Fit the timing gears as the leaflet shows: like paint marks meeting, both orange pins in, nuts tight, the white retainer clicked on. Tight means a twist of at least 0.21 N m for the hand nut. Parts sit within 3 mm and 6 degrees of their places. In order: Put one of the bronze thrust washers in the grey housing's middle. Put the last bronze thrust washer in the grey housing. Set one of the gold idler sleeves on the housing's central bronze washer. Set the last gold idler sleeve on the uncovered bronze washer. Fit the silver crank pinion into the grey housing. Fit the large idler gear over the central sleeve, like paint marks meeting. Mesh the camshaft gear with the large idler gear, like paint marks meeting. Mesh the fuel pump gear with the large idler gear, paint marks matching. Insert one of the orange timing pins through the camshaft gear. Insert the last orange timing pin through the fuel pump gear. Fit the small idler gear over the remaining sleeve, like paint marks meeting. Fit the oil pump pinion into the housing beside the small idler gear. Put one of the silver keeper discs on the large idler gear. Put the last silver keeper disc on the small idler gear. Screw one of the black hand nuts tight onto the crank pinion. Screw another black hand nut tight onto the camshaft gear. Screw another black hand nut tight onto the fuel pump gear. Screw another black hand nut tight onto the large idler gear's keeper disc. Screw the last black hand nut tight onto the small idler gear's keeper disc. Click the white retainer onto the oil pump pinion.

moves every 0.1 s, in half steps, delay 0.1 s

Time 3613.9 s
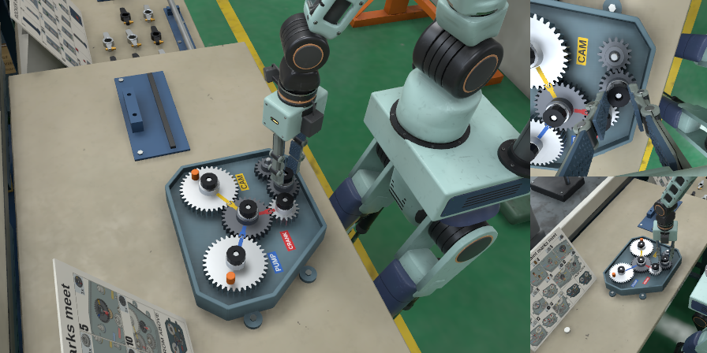C549 R524679410500600500572500570031e570535416

R500500500500500500509
hold
hold
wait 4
R500500500500500500478
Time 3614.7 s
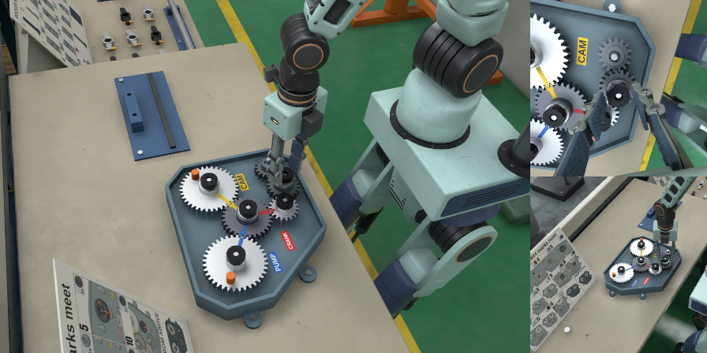C549 R524679410500600500572500570040e570535416

hold
hold
hold
hold
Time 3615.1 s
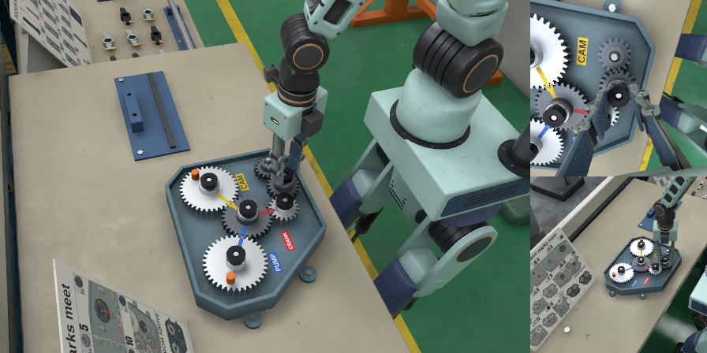C549 R524679410500600500572500570032e570535416

hold
hold
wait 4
R500500500500500500515
R500500500500500500509
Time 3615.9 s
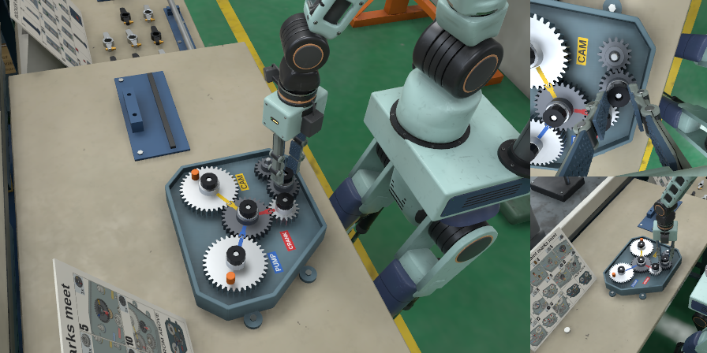C549 R524679410500600500572500570032e570535416

hold
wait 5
R500500500500500500478
hold
hold
